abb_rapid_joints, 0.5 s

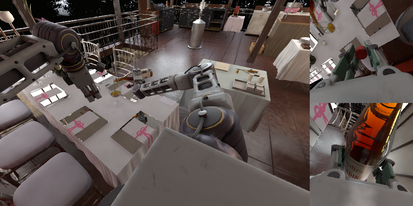R joints 60 78 -90 83 158 59 -143, 640 -766 204, 66 -75 -2, -2 -4 100, 68. L joints 97 -15 -78 67 -97 86 146, 503 -310 371, 19 -24 -95, -87 40 -28, 29. Torso joints 350. Camera 71 -80 683, 38 -65 -66, -86 -51 0
T_ROB_R: MoveAbsJ [60.4,77.8,-89.7,83.0,158.2,59.1,-143.3], vmax, fine, tool0;
T_ROB_R: g_MoveTo 68.2;
T_ROB_L: MoveAbsJ [97.0,-14.9,-78.0,66.7,-97.2,86.3,146.2], vmax, fine, tool0;
T_ROB_L: g_MoveTo 29.2;
Set_torso [349.5];

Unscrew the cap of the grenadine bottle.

T_ROB_R: MoveAbsJ [60.6,78.0,-89.6,83.5,158.4,59.2,-144.1], vmax, fine, tool0;
T_ROB_R: g_MoveTo 58.6;
T_ROB_L: MoveAbsJ [97.0,-14.8,-78.0,67.0,-97.2,86.3,146.3], vmax, fine, tool0;
T_ROB_L: g_MoveTo 0.0;
